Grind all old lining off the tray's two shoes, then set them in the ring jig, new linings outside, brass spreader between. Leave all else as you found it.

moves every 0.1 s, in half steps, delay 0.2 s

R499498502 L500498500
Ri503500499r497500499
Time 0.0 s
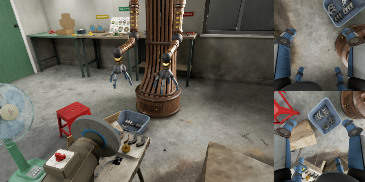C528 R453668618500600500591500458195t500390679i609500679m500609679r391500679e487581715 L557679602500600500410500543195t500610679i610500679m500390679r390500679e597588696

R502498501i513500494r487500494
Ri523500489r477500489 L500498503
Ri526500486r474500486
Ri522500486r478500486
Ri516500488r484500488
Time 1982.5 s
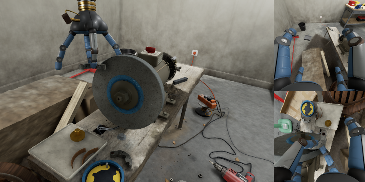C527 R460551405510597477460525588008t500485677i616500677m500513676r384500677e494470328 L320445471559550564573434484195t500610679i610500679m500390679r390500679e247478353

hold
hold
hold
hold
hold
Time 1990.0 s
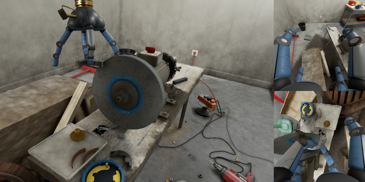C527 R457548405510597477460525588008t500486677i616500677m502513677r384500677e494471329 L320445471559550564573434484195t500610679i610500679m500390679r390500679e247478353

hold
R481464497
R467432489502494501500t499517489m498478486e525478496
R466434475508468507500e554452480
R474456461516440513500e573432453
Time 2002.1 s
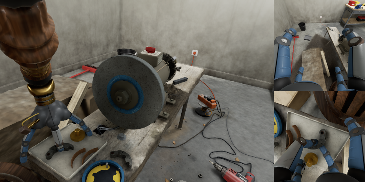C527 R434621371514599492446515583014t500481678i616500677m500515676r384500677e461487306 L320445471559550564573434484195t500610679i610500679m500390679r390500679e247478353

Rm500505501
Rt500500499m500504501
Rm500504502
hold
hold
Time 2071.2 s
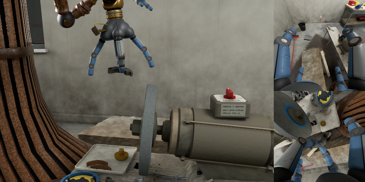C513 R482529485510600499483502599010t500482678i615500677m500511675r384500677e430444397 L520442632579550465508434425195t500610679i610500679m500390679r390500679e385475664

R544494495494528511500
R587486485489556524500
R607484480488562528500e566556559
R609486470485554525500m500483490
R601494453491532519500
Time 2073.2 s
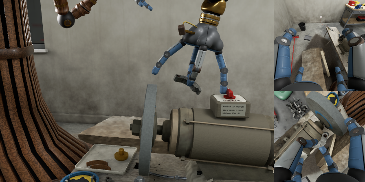C513 R542534449474596503510500599010t500482678i615500677m500511676r395499681e466447414 L519442632579550465508434425195t500610679i610500679m500390679r390500679e385475664

R527500485
R517492487
R508472488499500499500
R500460489
R491472467
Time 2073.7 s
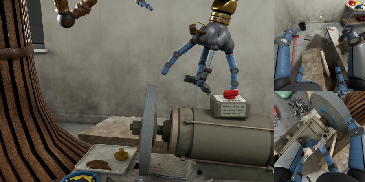C513 R548533446474596503510500600010t500482678i615500677m500511676r386500677e470445414 L520442632579550465508434425195t500610679i610500679m500390679r390500679e384475664

R485494448
R490504460
R498502486
hold
hold
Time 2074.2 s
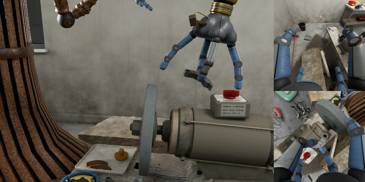C513 R546529436474597503510499600010t500482678i615500677m500511676r385500677e466442409 L520442632579550465508434425195t500610679i610500679m500390679r390500679e385475664

hold
R500502503
hold
hold
hold
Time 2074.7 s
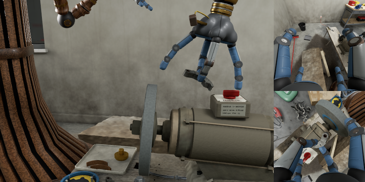C513 R546529437474597503510500600010t500482678i615500677m500511676r385500677e466442409 L520442632579550465508434425195t500610679i610500679m500390679r390500679e384475664

hold
hold
hold
hold
R501502501t500516491m500482489
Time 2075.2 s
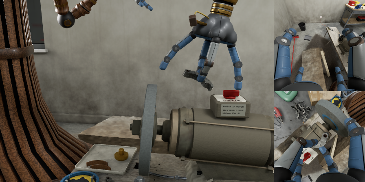C513 R546529437474597503510500600010t500482678i615500677m500511676r385500677e466442409 L520442632579550465508434425195t500610679i610500679m500390679r390500679e384475664

R501518501
R501532504
R505530509
R512518513
R515508522
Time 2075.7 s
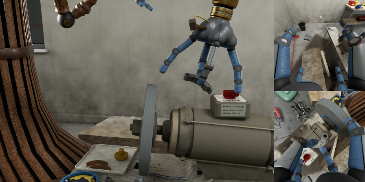C513 R546533437474596503510500600010t500482679i615500677m500511676r385500677e467444411 L519442632579550465508434425195t500610679i610500679m500390679r390500679e385475664

R513502526
R509500530
R504502534
R499502537
R493500537
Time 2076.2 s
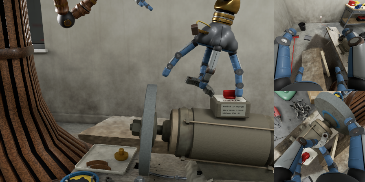C513 R548534441474597502512501599010t500482679i615500677m500511676r387491678e470445414 L520442632579550465508434425195t500610679i610500679m500390679r390500679e385475664

R489498532
R489490521
R495470507
R504454499
R504466499
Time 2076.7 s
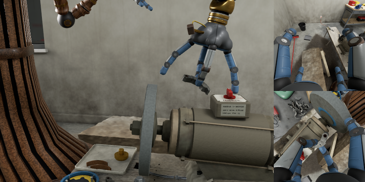C513 R547531448474597502510500600010t500482679i615500677m500511676r384500677e469445414 L519442632579550465508434425195t500610679i610500679m500390679r390500679e384475664

hold
hold
hold
R501500501
hold
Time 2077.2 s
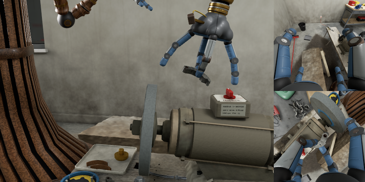C513 R547527447474597503510500600010t500482679i615500677m500511676r384500677e469443412 L520442632579550465508434425195t500610679i610500679m500390679r390500679e384475664

R482500516497502500500
R442498549492508497500
R411496574488512492500e423546490
R399494583486514491500
R399494583488514492500
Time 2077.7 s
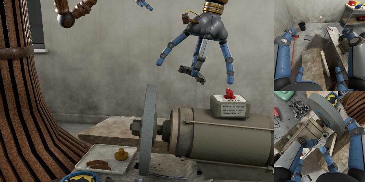C513 R539527454476597500513503599010t500482679i615500677m500511676r384500677e460448411 L520442632579550465508434425195t500610679i610500679m500390679r390500679e385475664

R399496583489514494500
R402500583486516494500
R406508584483518494500e463530516
R422526583480524494500e485530528
R450556579476532495500e502544552
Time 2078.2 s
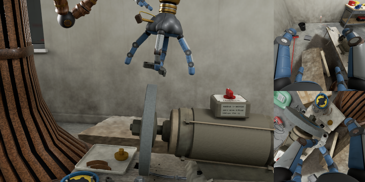C513 R512525475485598490528514595010t500482679i615500677m500511676r384500677e446459414 L519442632579550465508434425195t500610679i610500679m500390679r390500679e385475664

R473582574472538493500e511556577
R486592570469540490500e511558588
R491574555473532492500e506544574
R496538528
hold
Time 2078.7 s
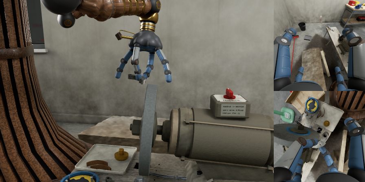C513 R501543494486595471558532575010t500482678i615500677m500511676r384500677e449473435 L520442632579550465508434425195t500610679i610500679m500390679r390500679e385475664

hold
hold
R503500503500500500500
hold
hold
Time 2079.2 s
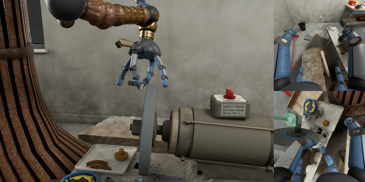C513 R501546495486594468561533572010t500482678i615500677m500511676r384500677e449474436 L520442632579550465508434425195t500610679i610500679m500390679r390500679e385475664

hold
hold
hold
R504516480501500504500
R504530461501498507500
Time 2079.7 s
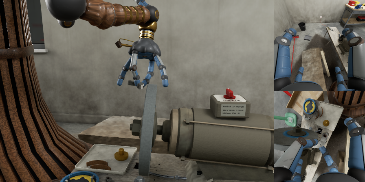C513 R501545495486594468561533572010t500482678i615500677m500511676r384500677e449474436 L519442632579550465508434425195t500610679i610500679m500390679r390500679e385475664

R506534454500498508500
R506530459501498507500
R505522468501500504500
R504516477
R502508490
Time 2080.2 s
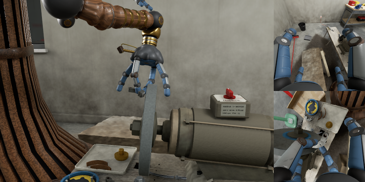C513 R501553485481593469558536573010t500482678i615500677m500511676r384500677e447472431 L520442632579550465508434425195t500610679i610500679m500390679r390500679e385475664

hold
hold
hold
hold
hold
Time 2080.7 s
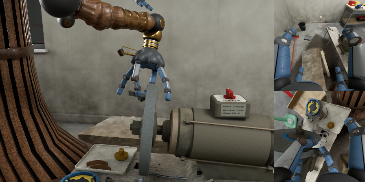C513 R502554483481593469558536573010t500482678i615500677m500511676r384500677e447471431 L519442632579550465508434425195t500610679i610500679m500390679r390500679e385475664

Rm500482488
hold
hold
R501502501
hold
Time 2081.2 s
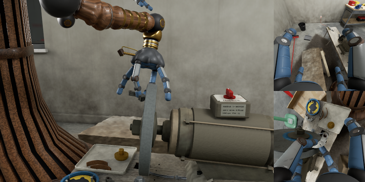C513 R502554483481593469558536573010t500482678i615500677m500511676r384500677e447471431 L520442632579550465508434425195t500610679i610500679m500390679r390500679e385475664

hold
hold
hold
hold
hold
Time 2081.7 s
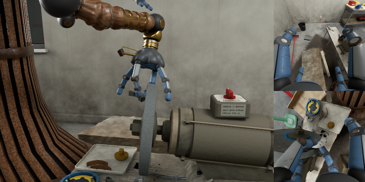C513 R502554483481593469558536573010t500482678i615500677m500511676r384500677e447471431 L520442632579550465508434425195t500610679i610500679m500390679r390500679e385475664

hold
hold
hold
R507500502
R511502500
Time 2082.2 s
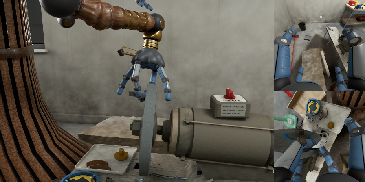C513 R502554483481593469558536573010t500482678i615500677m500511676r384500677e447471431 L520442632579550465508434425195t500610679i610500679m500390679r390500679e385475664

R511502500
R510502502
R508502503
R508502503
hold
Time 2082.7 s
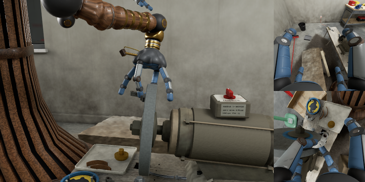C513 R504554483481593469558536573010t500482678i615500677m500511676r384500677e448471431 L520442632579550465508434425195t500610679i610500679m500390679r390500679e385475664

R504500502
hold
hold
hold
hold
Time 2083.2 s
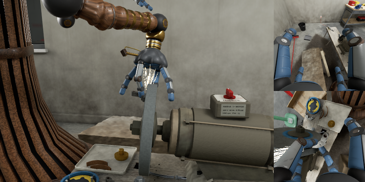C513 R504554483481593469558536573010t500481679i615500677m499511675r384500677e448471432 L519442632579550465508434425195t500610679i610500679m500390679r390500679e385475664

hold
R504502502m503482488
hold
hold
hold
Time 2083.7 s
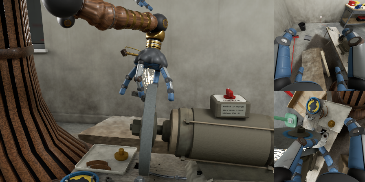C513 R504554483481593469558536573010t500481679i615500677m499511675r384500677e448471432 L519442632579550465508434425195t500610679i610500679m500390679r390500679e385475664

hold
hold
R506502503
hold
hold
